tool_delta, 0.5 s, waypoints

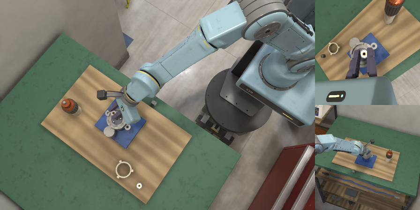R -147 826 184, -64 71 -30, -41 1 91, 16. Base. Camera 975, 0 97 24, 100 0 0

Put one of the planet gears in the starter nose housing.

R485500514500500500484 B500500500
